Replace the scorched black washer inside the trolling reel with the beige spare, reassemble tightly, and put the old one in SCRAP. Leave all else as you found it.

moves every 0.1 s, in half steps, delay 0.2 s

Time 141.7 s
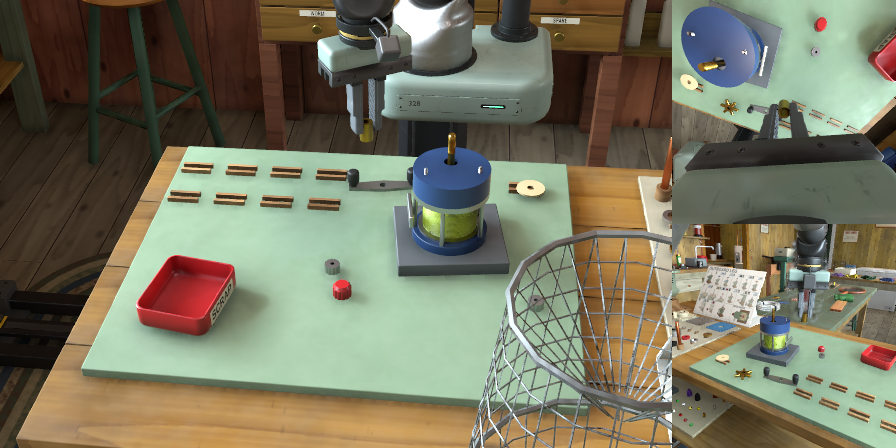C537 R495674529500600500407500462015e502589615

R432576516
R438576514
R448574511
R460570510
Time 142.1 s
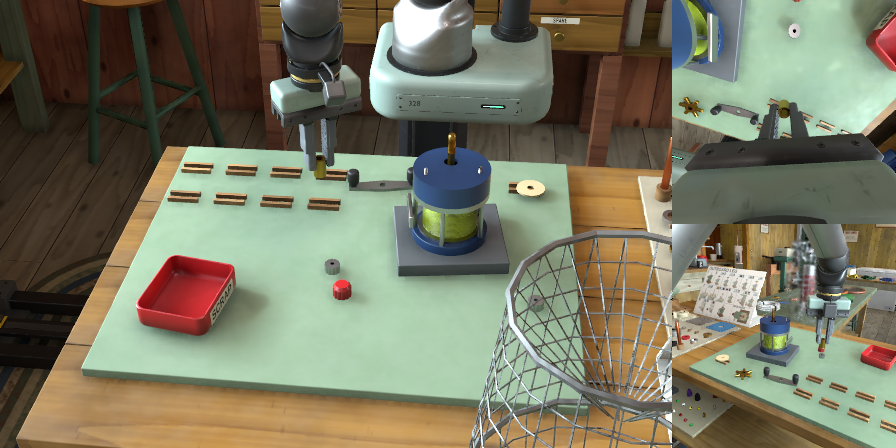C537 R479691532500600500407500462015e494594614

R475562506
R488550504
R496536501
R500524500
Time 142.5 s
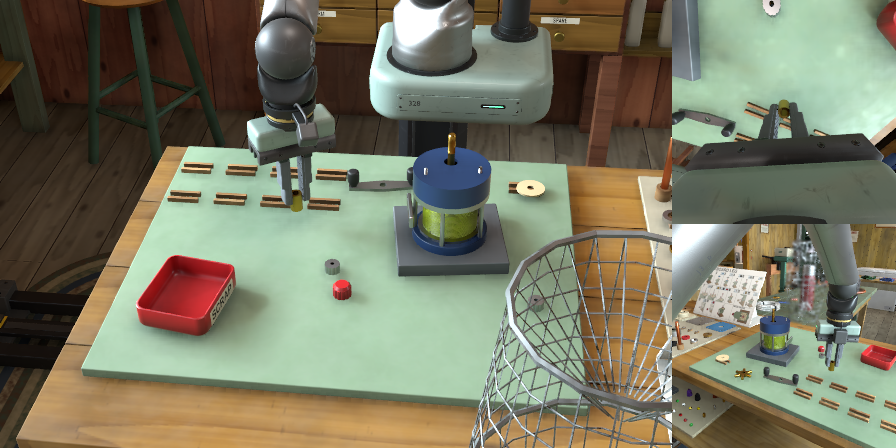C537 R472705534500600500407500462015e488599610

R500514500
R500506500
hold
hold
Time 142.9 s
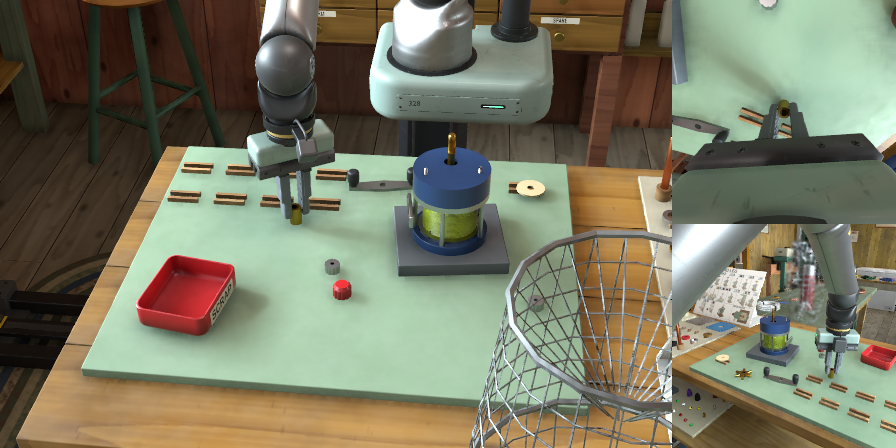C537 R471710534500600500407500462015e486601608

R500500500500500500510
R500500500500500500509
hold
hold
R500490500
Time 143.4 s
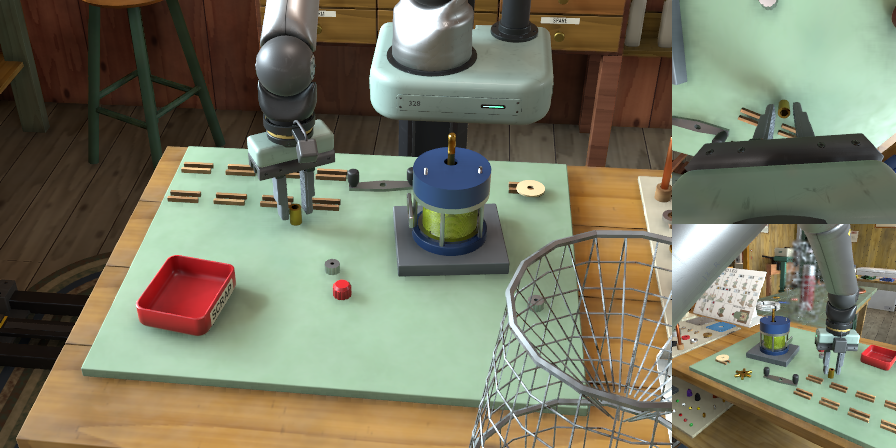C537 R471710534500600500408500462024e487601608

R500470500
R508448497500502500500
R521430495500506500500e520476520
R539424489500510500500
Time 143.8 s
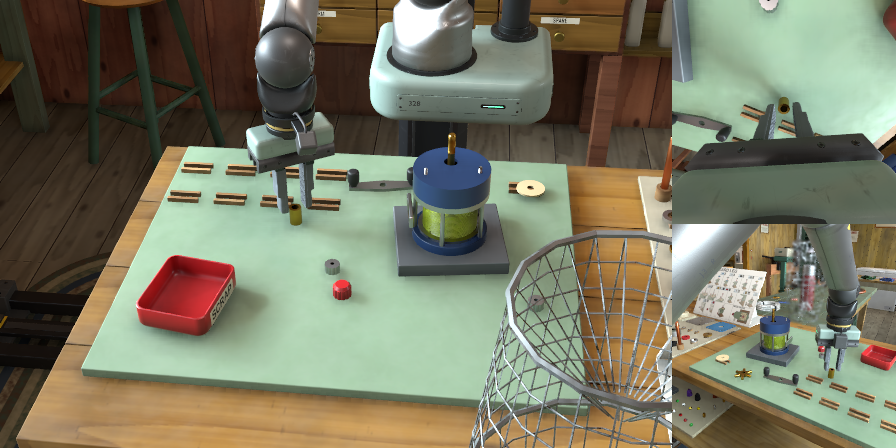C537 R471706534500600500407500462024e487600609

R555426484500514500500
R572432479502516499500
R578438477502516499500
R581444475500516500500
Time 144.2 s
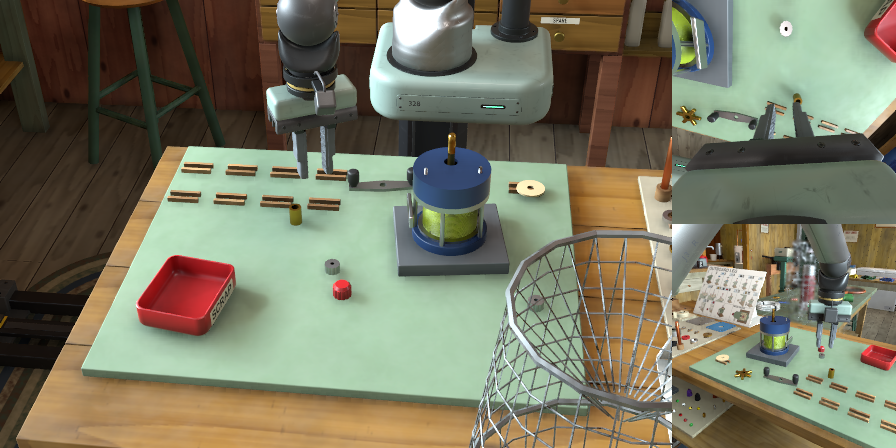C537 R481689531500600499404500470024e494594613

R584450475500518500500
R588454474500518500500
R590456473500516500500
R588462474500516500500
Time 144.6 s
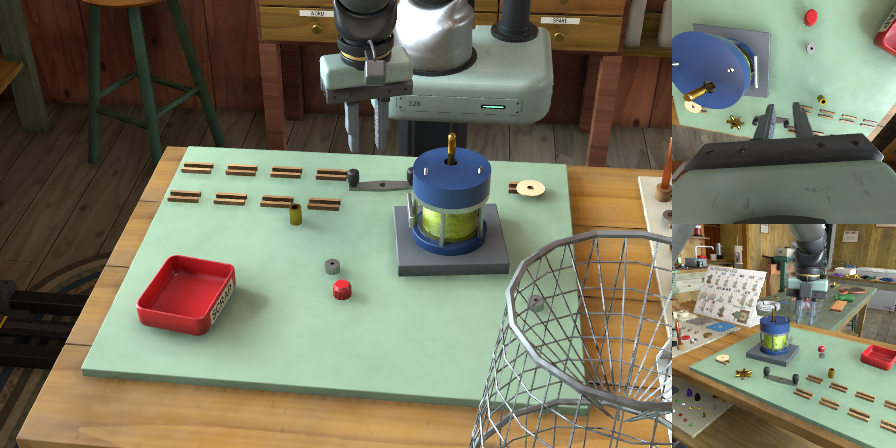C537 R502676525500600500401500485024e506591611

R585468474500516500500
R575478477500514500500
R555490484500512500500
R530498490502508499500
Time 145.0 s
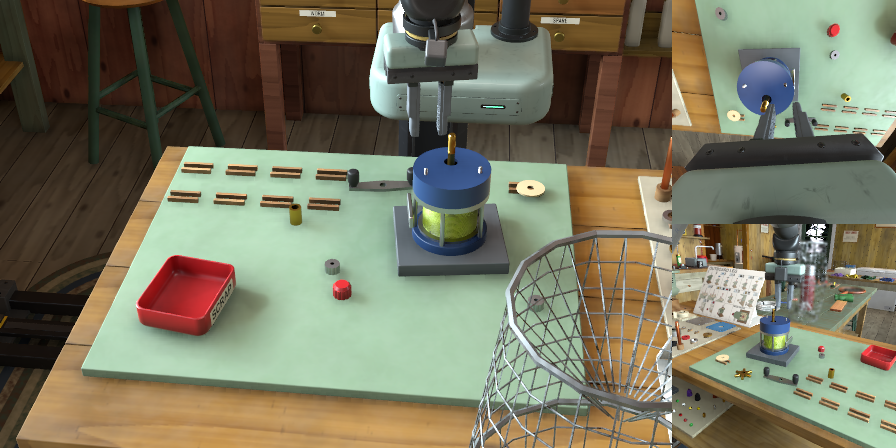C537 R519669520499600500400499495024e511591609

R512500496
R502500499499500498500
hold
hold
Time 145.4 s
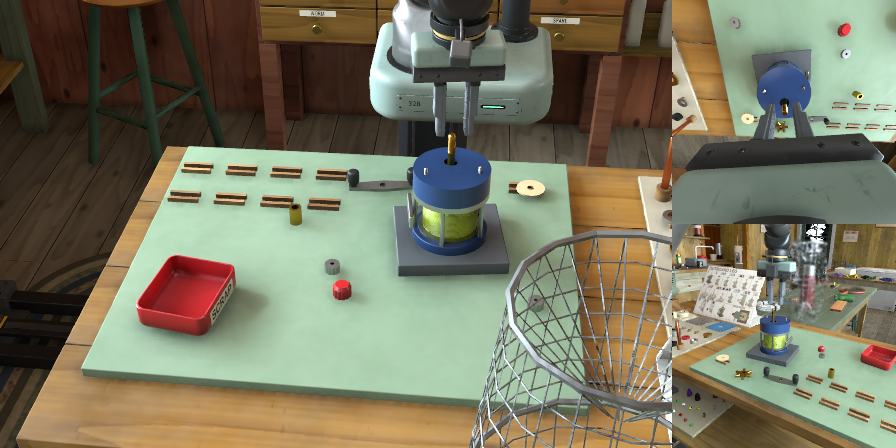C537 R525669518500600500400500500024e514592606

R500506500500500500540
R500512500500500500540e492502496
R500522500500500500540e491504494
R498528501500500500540
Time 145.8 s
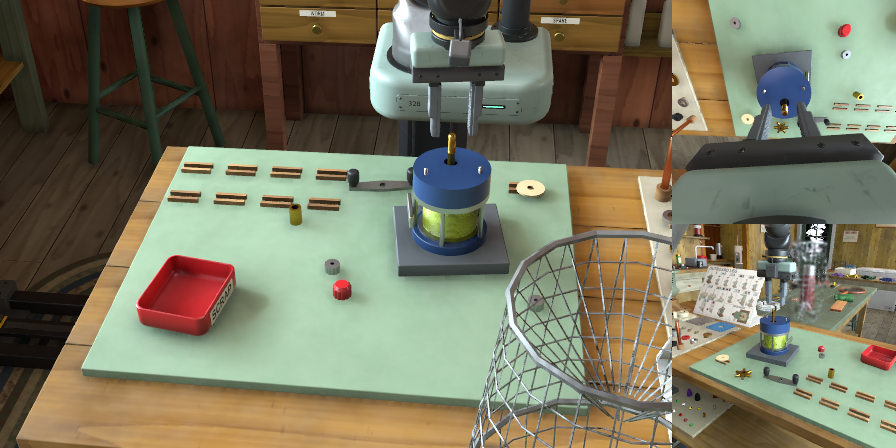C537 R525669518500600500400500500052e514591606

R500534500500500500540
R500536500500500500540
R500536500500500500540
R500532500500500500518
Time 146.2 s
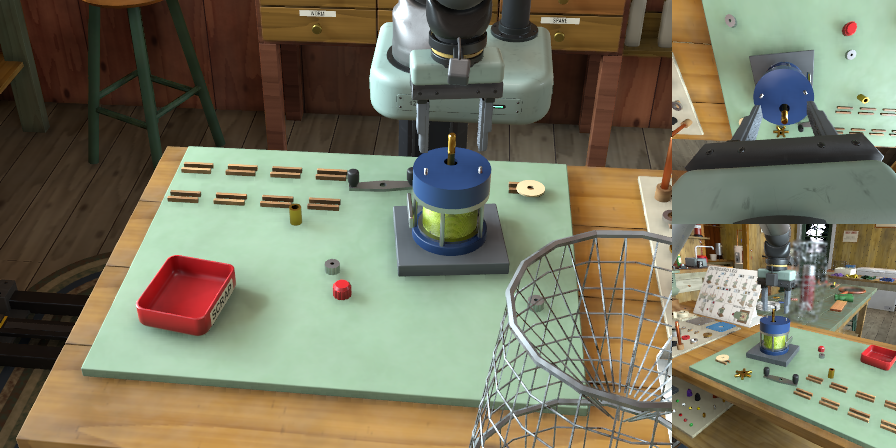C537 R525677518500600500400500500092e513593604

R500536500
R500536500
R500528500
R500516500
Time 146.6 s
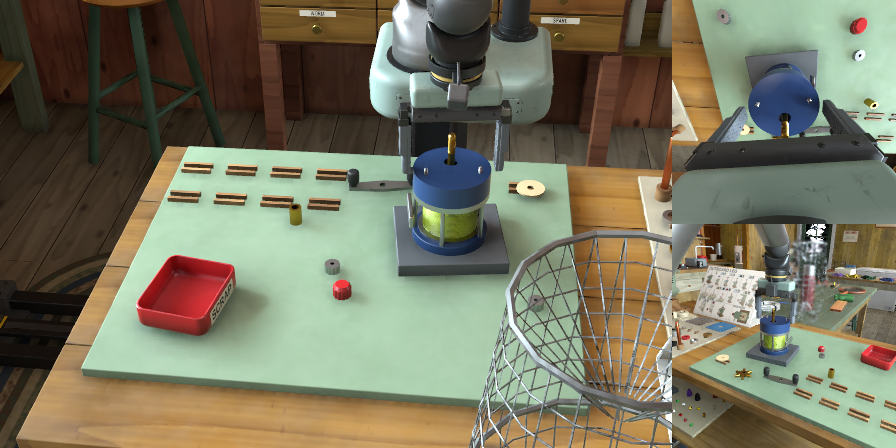C537 R525685518500600500400500500110e512595602

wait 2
R500500500
hold
R500500500500500500485
hold
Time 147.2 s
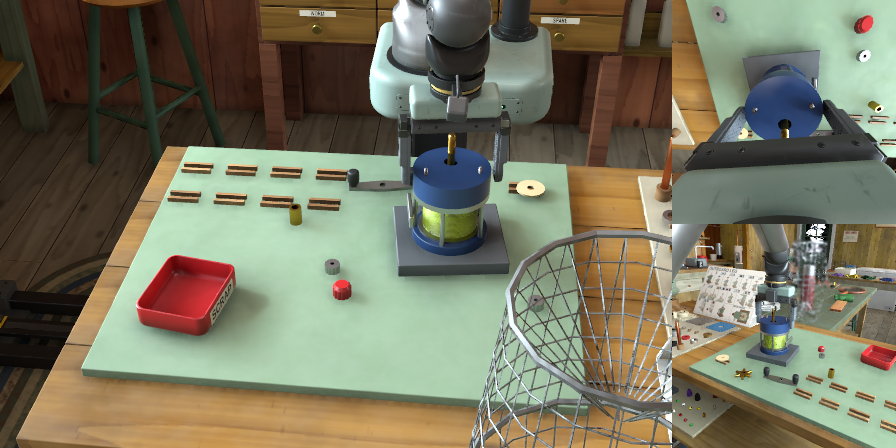C537 R525687518500600500400500500110e512595601

hold
hold
R500498500500500500491
R500490500
R500478500
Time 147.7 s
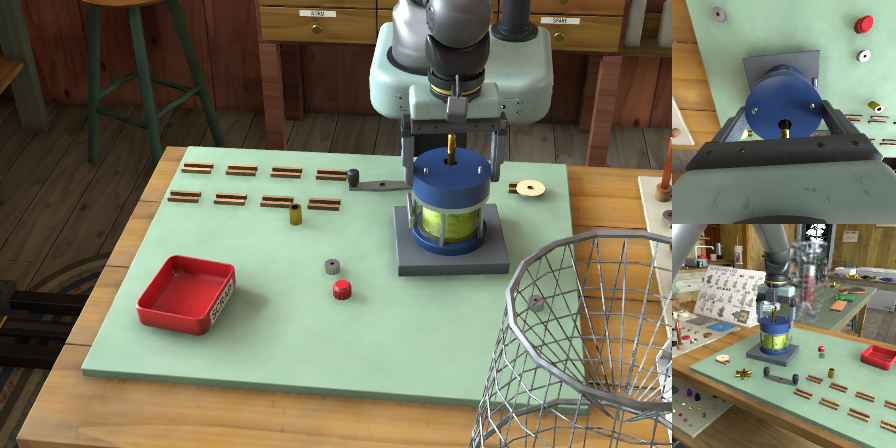C537 R525687518500600500400500500102e512595601

R500460500
R500446500
R500436500
R500430500
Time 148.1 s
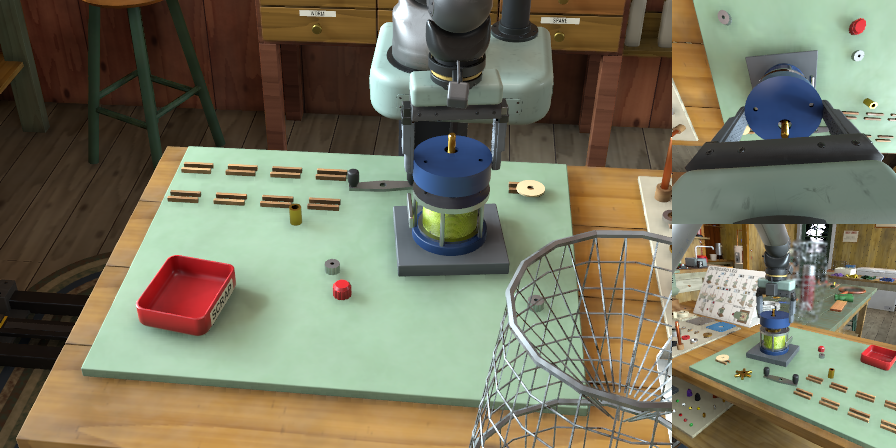C537 R525681518500600500400500500101e513594603

R500430500
R498432501
R482444503
R461462504
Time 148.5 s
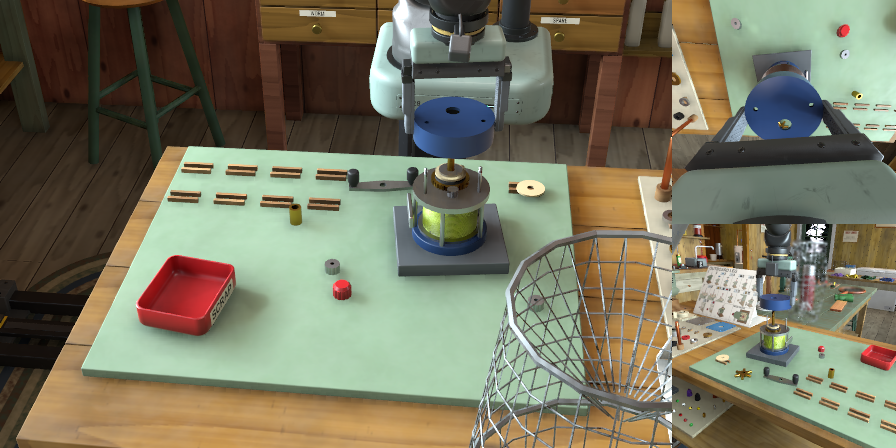C537 R525664518500600500400500500101e515591607

R430490507
R408514511e464502512
R400530512e459506508
R401540511
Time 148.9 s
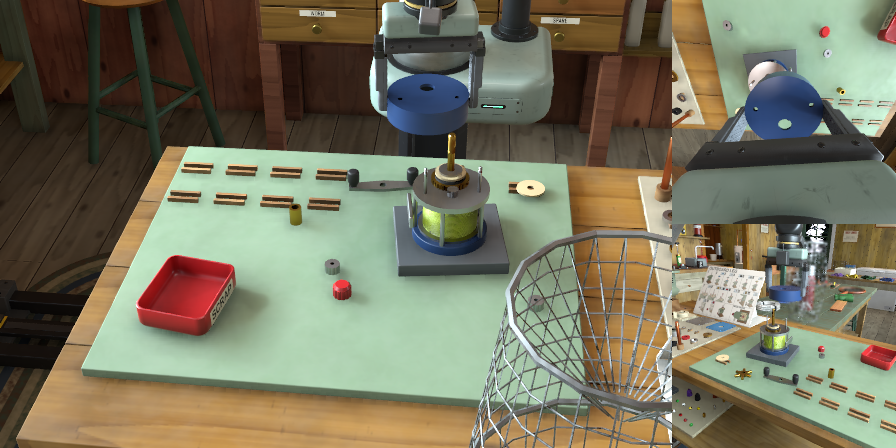C537 R514660519500600500400500500101e512590609

R406546510
R406550510
R407552512
R410556512
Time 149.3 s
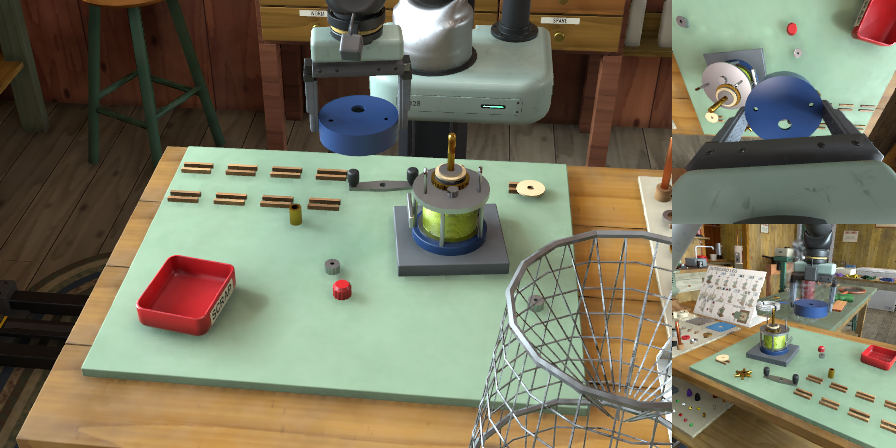C537 R492669522500600500400500500101e504592610

R411558511
R414562509
R416566510
R420568510
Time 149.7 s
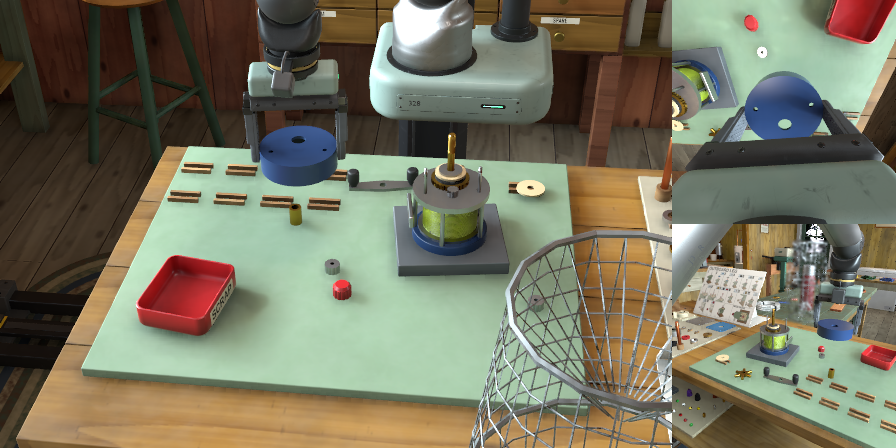C537 R470684525500600500400500500101e492598608

R429568508e453538490
R440570507
R456564505
R475556503
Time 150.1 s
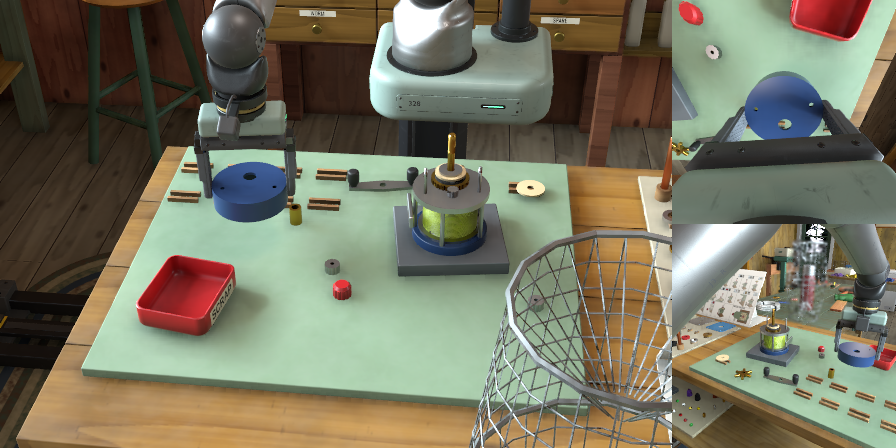C537 R454699526500600500400500500101e482606605

R488542501
R497530500
R503516500
R501510502
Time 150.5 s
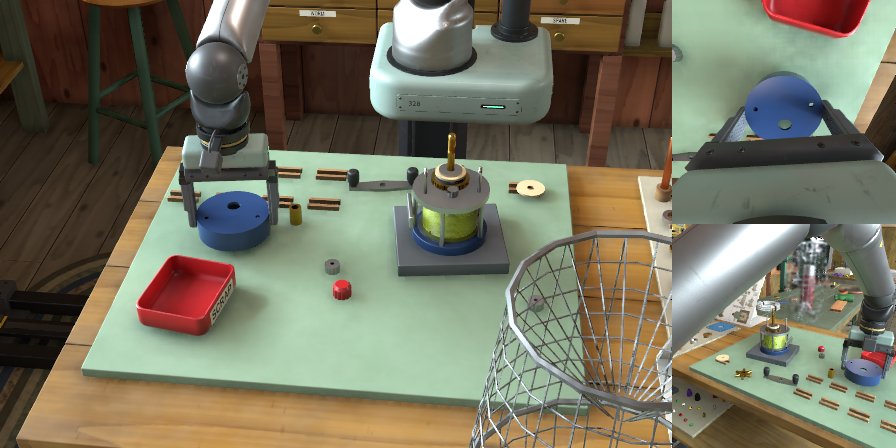C537 R450710527500600500400500500101e479611603

R500504500
hold
hold
R500500500500500500510
R500500500500500500507
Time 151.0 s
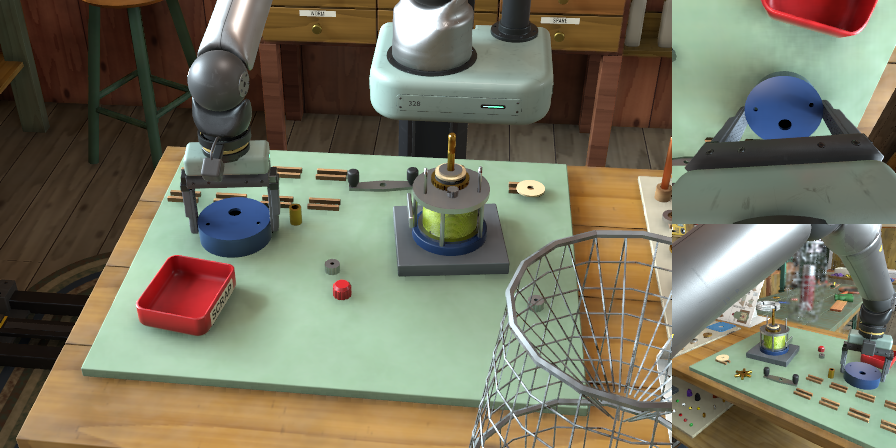C537 R450711527500600500400500500101e479611602

hold
hold
R500496500
R500488500
R500478500
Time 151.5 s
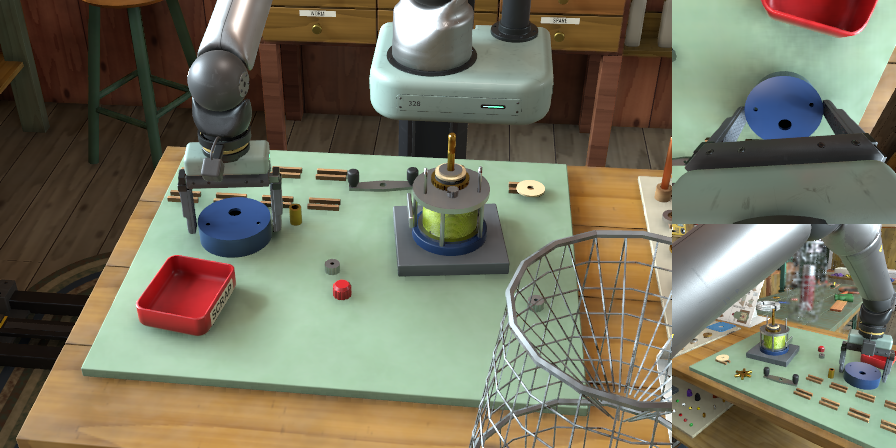C537 R450711527500600500400500500108e479611602

R500466500
R512450499
R533432498
R558426497
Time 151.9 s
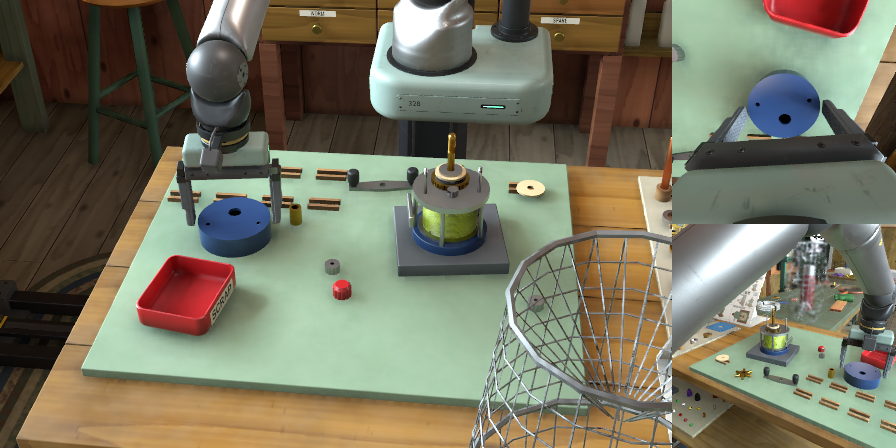C537 R450706527500600500400500500108e480610603

R576428496
R585434494
R592438494
R597442493
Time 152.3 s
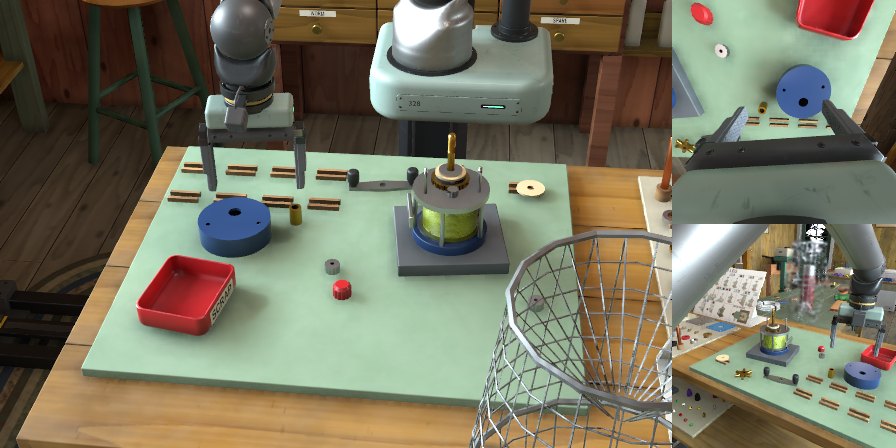C537 R462691526500600500400500500108e488601607

R598446492e540474513
R600450493
R600454493
R604456493
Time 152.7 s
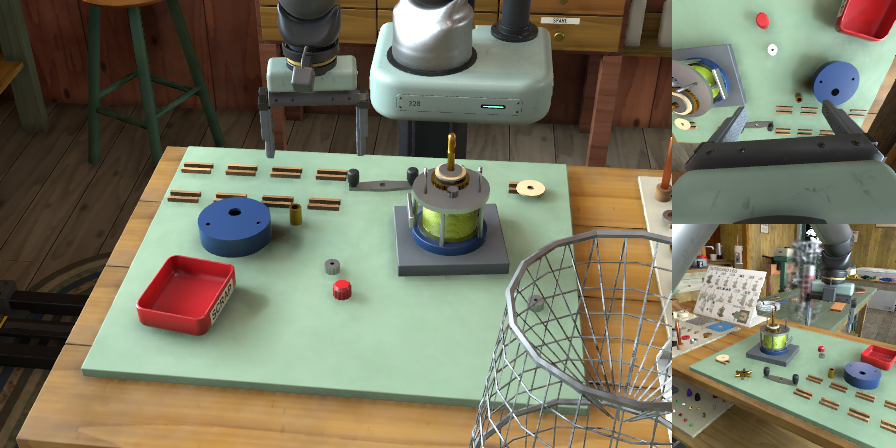C537 R483678525500600500400500500108e499594610

R604460493
R604468493
R602480494
R585498494
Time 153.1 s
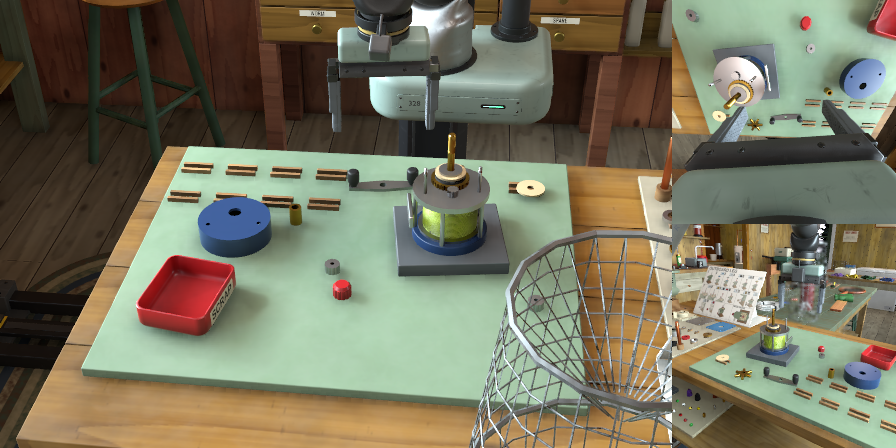C537 R505668523500600500400500500108e508590611

R556516495
R528522497
hold
hold
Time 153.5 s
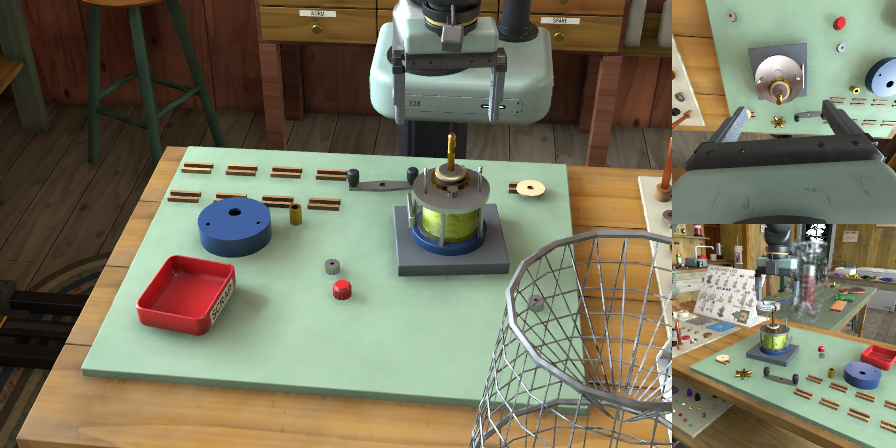C537 R524667522500600500400500500108e514589610

hold
R500512500500500500460
R500528500500500500460
R500546500500500500460
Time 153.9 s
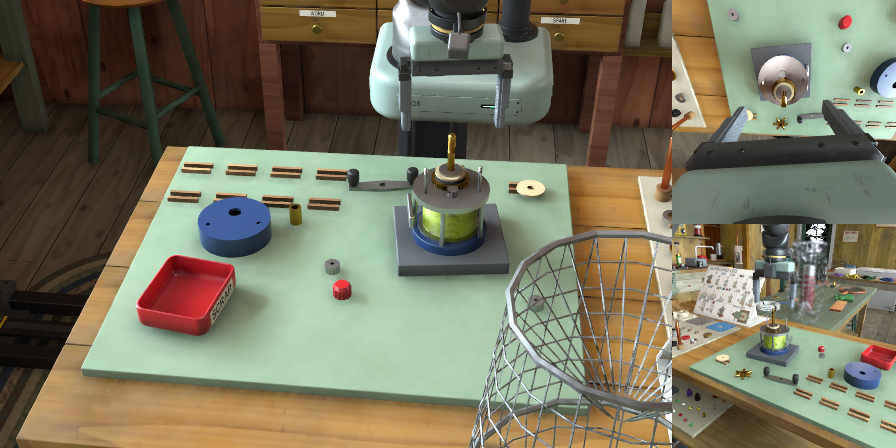C537 R525669522500600500400500500108e514589609

R500556500500500500478
R500556500
R500550500e488512487
R500540500
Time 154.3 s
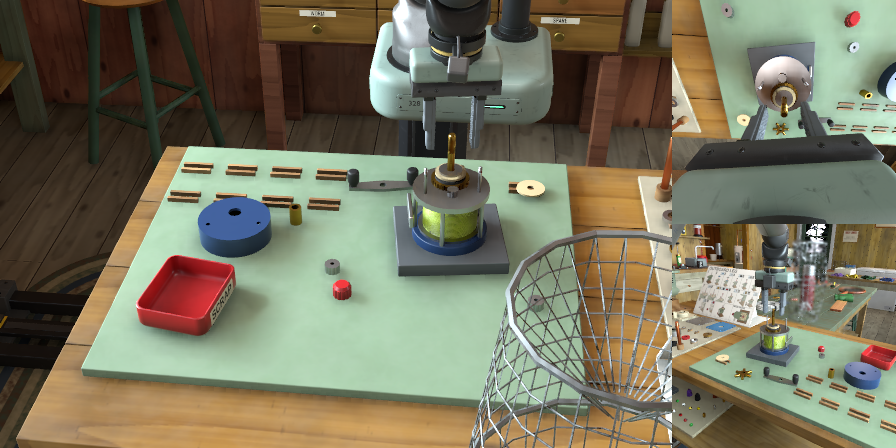C537 R525679522500600500400500500046e513592606

R499530498
R500520500
R500512500
hold
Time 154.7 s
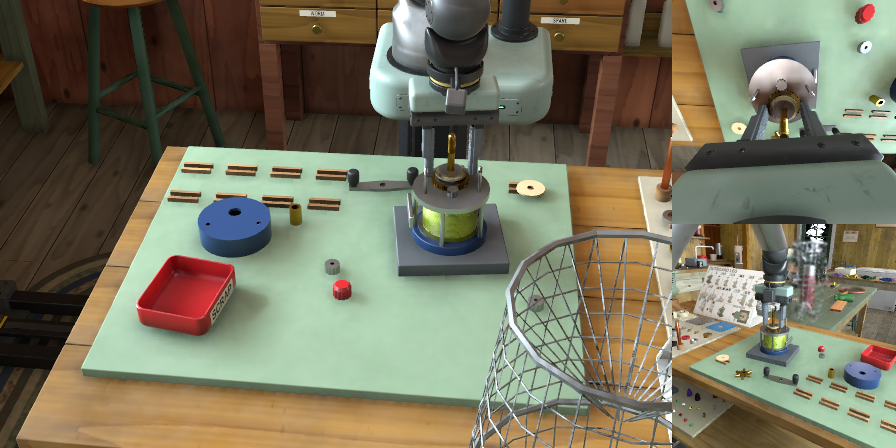C537 R525687522500600500400500500046e512593604

hold
R500502500500500500488
hold
hold
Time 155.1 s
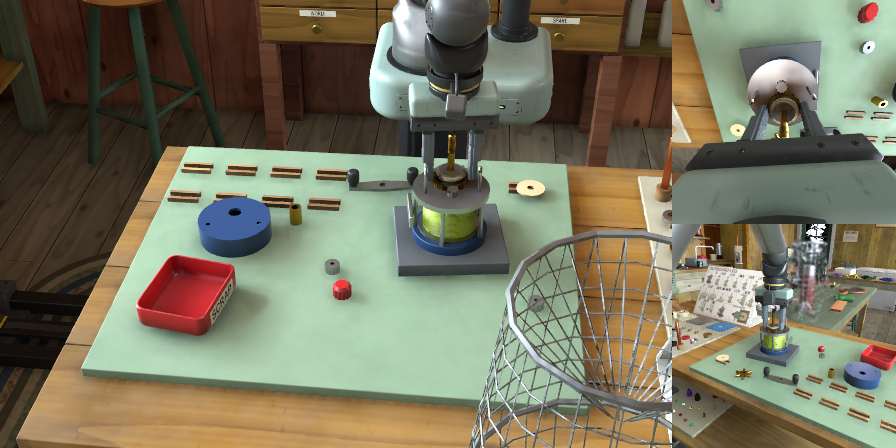C537 R525688522500600500400500500046e512594604

hold
R500498500500500500492
R500490500
R500474500
R500456500
